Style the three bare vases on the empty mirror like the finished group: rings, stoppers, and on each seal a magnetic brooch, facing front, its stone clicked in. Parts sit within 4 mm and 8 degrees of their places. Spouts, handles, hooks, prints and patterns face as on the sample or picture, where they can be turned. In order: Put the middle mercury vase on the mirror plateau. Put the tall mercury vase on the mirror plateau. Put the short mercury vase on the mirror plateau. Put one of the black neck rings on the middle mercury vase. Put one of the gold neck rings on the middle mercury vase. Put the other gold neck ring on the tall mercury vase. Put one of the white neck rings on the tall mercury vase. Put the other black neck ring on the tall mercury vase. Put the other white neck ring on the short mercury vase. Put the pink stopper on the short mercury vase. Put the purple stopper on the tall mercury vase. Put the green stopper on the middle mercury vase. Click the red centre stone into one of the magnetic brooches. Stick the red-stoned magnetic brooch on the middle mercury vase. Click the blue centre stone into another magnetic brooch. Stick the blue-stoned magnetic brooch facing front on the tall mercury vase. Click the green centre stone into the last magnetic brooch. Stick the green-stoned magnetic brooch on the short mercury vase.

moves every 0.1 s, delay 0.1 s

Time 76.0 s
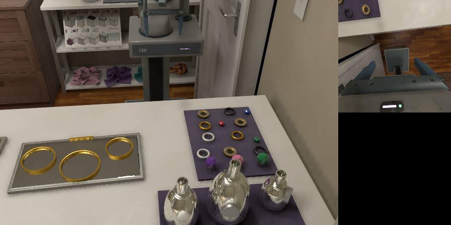C539 R496633526500600501400500492110e487534604

hold
R500498500
R500492500e500492500
R500483500e500483500
R500476500e500477501
R500472500e500477502
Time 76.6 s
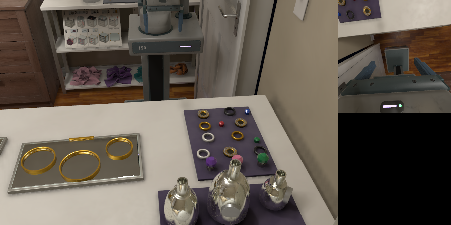C539 R496627526500600501400500492110e487528604

R500475500e500478501
R500477500e500478500
R500479500e500478500
R500479500e500478500
R500479500e500478500
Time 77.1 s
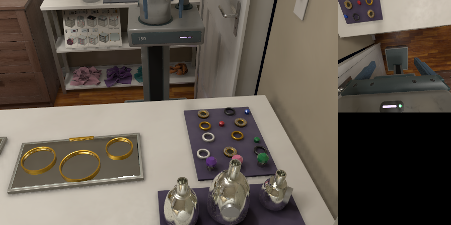C539 R496614526500600501400500493110e486516605

R500479500e500478499
R500484500e500478497
R500492500e500486497
hold
hold
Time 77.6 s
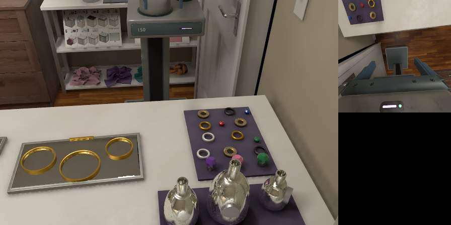C539 R496608526500600501400500493110e487508604

hold
hold
hold
B506500500
B517500500
B532500500
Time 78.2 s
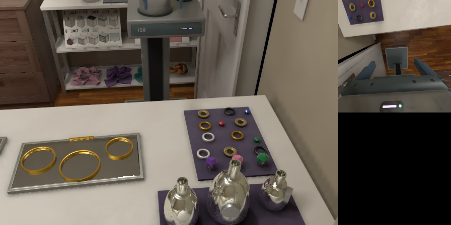C539 R496607525500600500400500493110e487508601

B546500499
B556500499
B562500499
B564500499
B562500499
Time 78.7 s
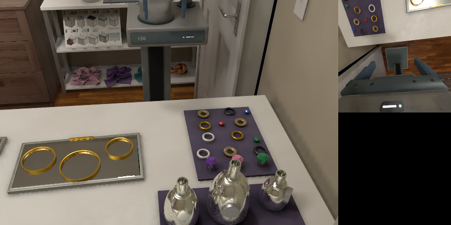C539 R497608499500600501400500493110e489508573

B556500500
B546500500
B534500500
B519500500
hold
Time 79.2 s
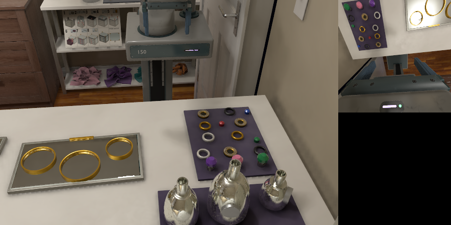C539 R499608474500600501400500493110e490508551

hold
hold
hold
hold
hold
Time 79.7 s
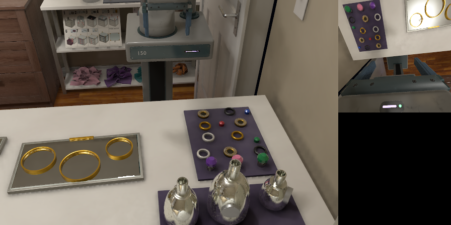C539 R499608474500600501400500493110e490508552

hold
hold
R501504490498502500460
R503509478496505500460
R505515463494508500460
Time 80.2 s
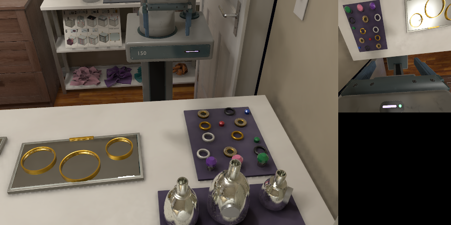C539 R499609471500600499400500495080e491509548

R506519452492509500482
R506521446491509500500
R506522445491509500500
R506522444491510500500
R506522444491509501500
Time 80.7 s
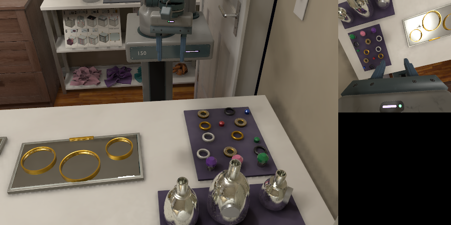C539 R502619446498599486401500511052e494514527

R505522444492508501500
R506522445492508501500
R506522445493508502500
R506522445493508502500
R505522444493508502500
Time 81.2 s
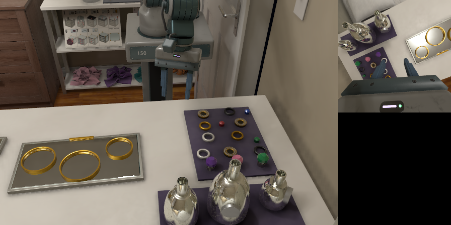C539 R505630420494597475403500524052e499524509

R505522445493507502500
R505522445493507502500
R506521446494507502500
R505519451494506502500
R504517457495505502500
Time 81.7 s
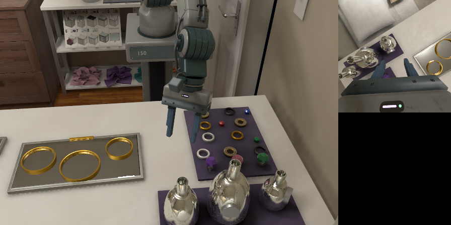C539 R508642390486593466407500538052e509548486

R503512469496503501500
R502508479497502501500
R500503489
hold
hold
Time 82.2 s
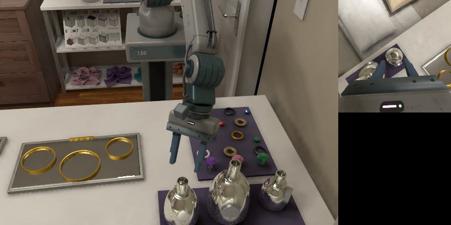C539 R509647378482591462409500542052e511558480

hold
hold
hold
R498507495
R497514490
R496522486
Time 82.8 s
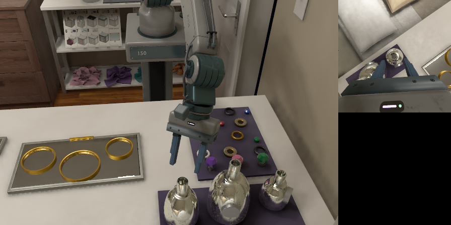C539 R509649376482591462409500542052e511561479

R496524485501499500500
R497521490
R498516495
R500508499
hold
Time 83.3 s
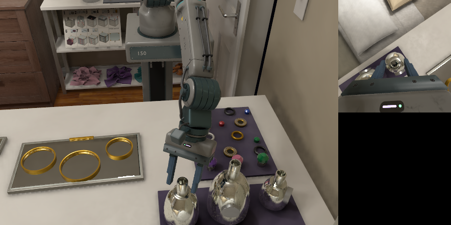C539 R507659371482591463409499541052e510570474

hold
R500500500500500500460
R500500500500500500460
R500500500500500500460
R500500500500500500490
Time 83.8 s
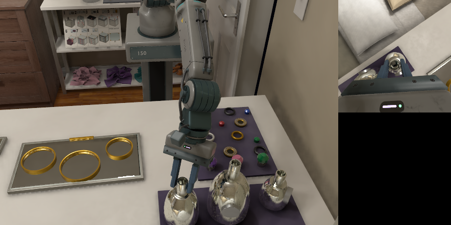C539 R507659371482591462409499541026e510570474

R500500500500500500490
R500500500500500499490
hold
hold
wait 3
R496493502
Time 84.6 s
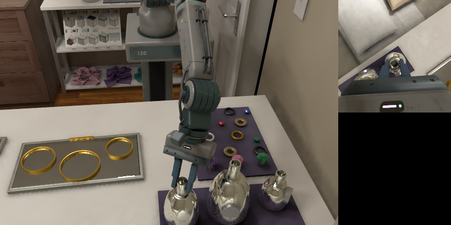C539 R507659371482591463409499541026e509570474

R490486505
R474483511499499500500
R459485518
R449489523500498500500
R448490524500498500500
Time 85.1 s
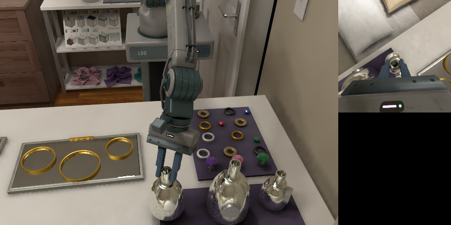C539 R493653378484591462408500539026e501558478

R448492524500498500500
R449493524501498500500
R448494524501498500500
R447495524500498501500
R447495523500498501500
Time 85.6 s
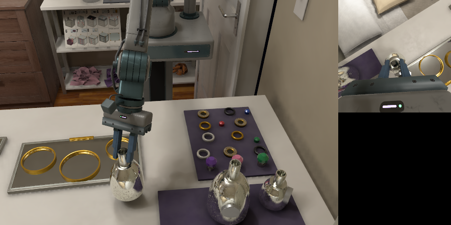C539 R465651390485591461407500536026e484546485

R448495523500497500500
R448496523
R447497524500498500500
R448497523500497500500
R448498523500497500500
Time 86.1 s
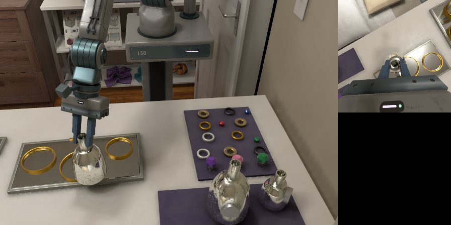C539 R439649402487591461405500531026e465541493

R447499523500498500500
R448500523500498500500
R448501523500498500500
R448502522500497501500
R453502520
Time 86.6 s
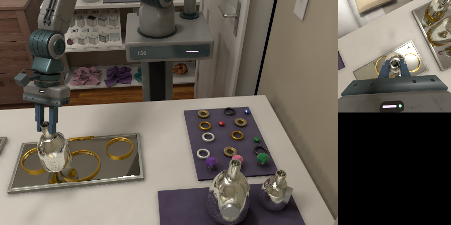C539 R411650414489591460404500527026e445542502

R460502517500498500500
R471501513
R480501509500499500500
R491499504
R498499501
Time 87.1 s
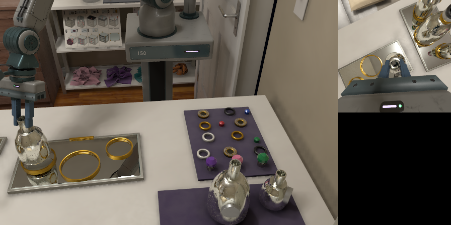C539 R397651420490591460403500525026e435545508

hold
hold
hold
R502503501500499500500
R504507502
R503511502500499500500
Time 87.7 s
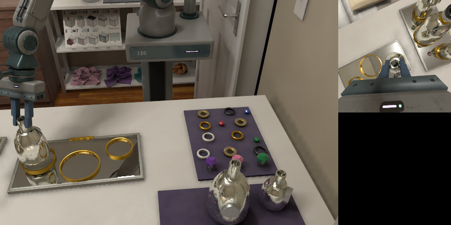C539 R398652420490591460403500524026e435546507

R502511501
R500510500
R500507500
hold
hold
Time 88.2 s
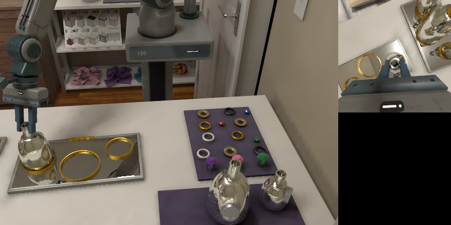C539 R398658420490591460403500524026e434548506

hold
R500500500500500500526
hold
hold
hold
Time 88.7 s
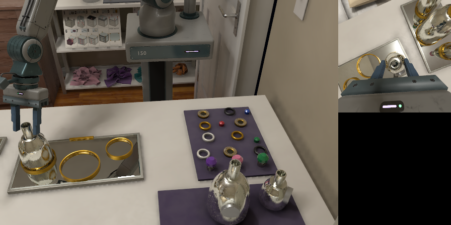C539 R398658420490591460403500524052e434548506

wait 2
R500491501
R502481500500499500500
R510472498500495500500
R522470496501489500500
R535475493502485500500
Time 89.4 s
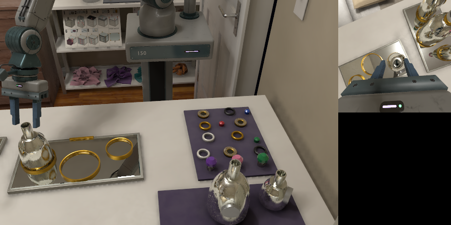C539 R403648419493591459401500516052e436543509

R547482490502483500500e507490505
R554488488501482500500e508493501
R554490489501483500500
R554491489501484499500
R555492488501485500500
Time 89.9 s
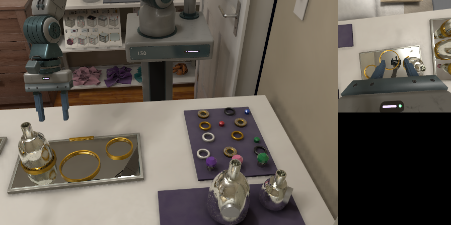C539 R429641414505592461401500486052e442539509

R555494488501485500500
R555495487501486500500
R554495487501487500500
R553496488501488500500
R554496488501488500500
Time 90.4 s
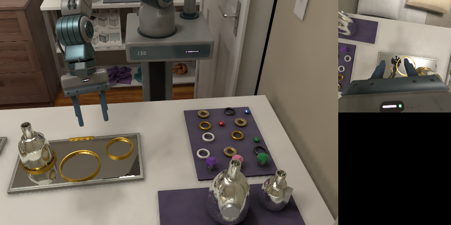C539 R457638407514593465407500462052e450538504

R554497487501489500500
R554497486501490500500
R553498487501490500500
R553498487501491501500
R553499486501492501500
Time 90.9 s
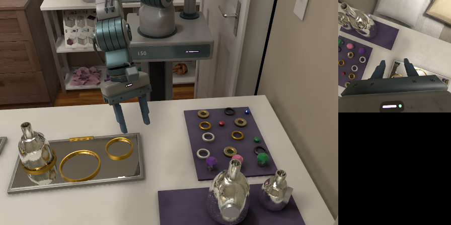C539 R485637400519594470416500446052e461540495

R554499486501493501500
R553500486501494501500
R552500485501495501500
R552501485501497501500
R552502484501499501500
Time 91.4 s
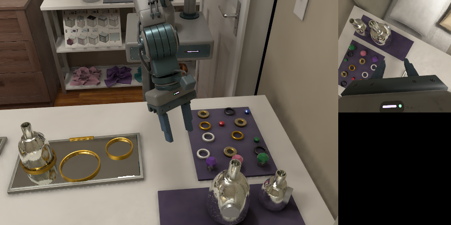C539 R512637392520595475422500438052e476547485

R550503484501500501500
R545504485502502501500
R537505486502503501500
R527505490501504501500
R516505493
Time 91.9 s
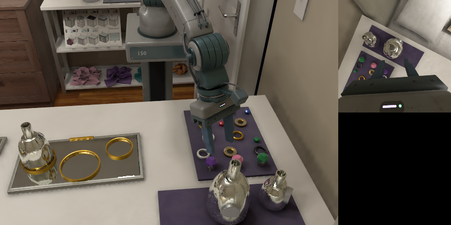C539 R534639385517596477420500440052e493557478

R507503497500502500500
R502501499
R500500500
hold
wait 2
R503505495
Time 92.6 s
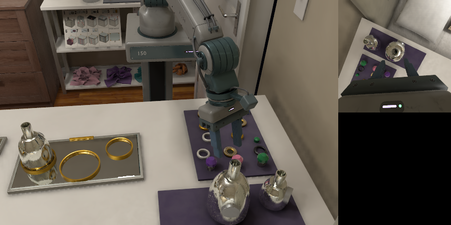C539 R535640384517596477419500442052e494559477

R506511490
R509518486
R510519485
R507518490
R504514495
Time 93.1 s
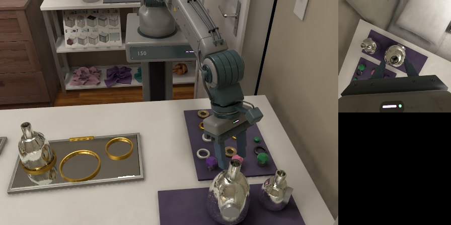C539 R539646379517596477419500442052e498568473

R501507498
hold
R500500500
R500500501500500500460
R500500500500500500460
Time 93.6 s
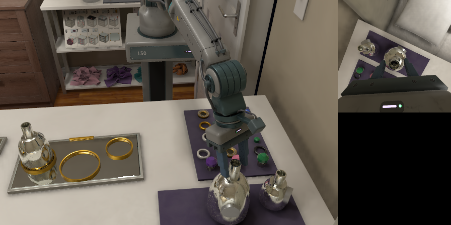C539 R540650378517596477419500442052e500572472

R500500500500500500460
R500500500
hold
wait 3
R500493500500501500500
R499486500500504500500
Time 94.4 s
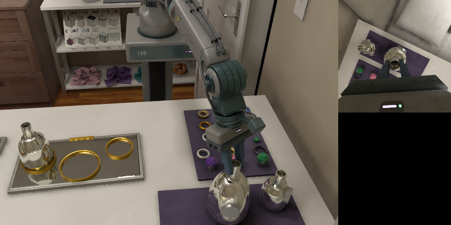C539 R540650378517596477418500442026e500571472

R497480500499510500500
R493481501499516500500
R489483503500519500500e499483507
R486485504500519500500
R483486505500519500500
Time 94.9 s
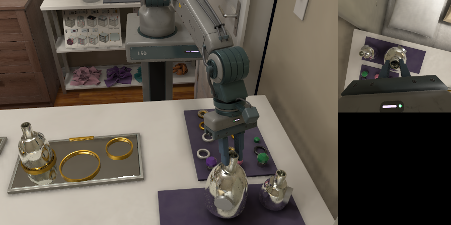C539 R536642379509596473406500466026e500564475

R480488506500520500500
R478490507500520500500
R476492508500520500500
R474493509500520500500
R472493509500520500500
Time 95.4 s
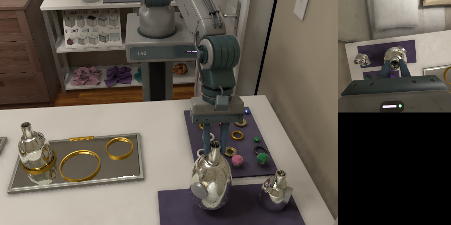C539 R524637382499596472400500501026e499555480

R470494510500519500500
R469495510500519500500
R468496511500520500500
R467497511500520500500
R465497512500520501500
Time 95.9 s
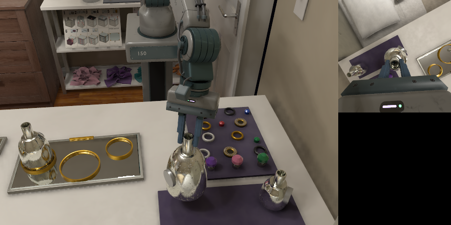C539 R508636387490596474407500536026e498548484

R464497512500520501500
R465498513500519500500
R464499513500519500500
R463499513500520500500
R463500513500520500500
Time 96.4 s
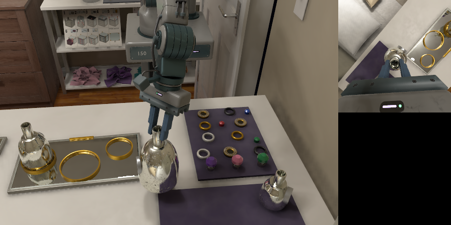C539 R489636394481596479425499567026e495544487

R463501513500520500500
R462500513500520501500
R463500513500520501500
R464501513500519500500
R464502513500519500500
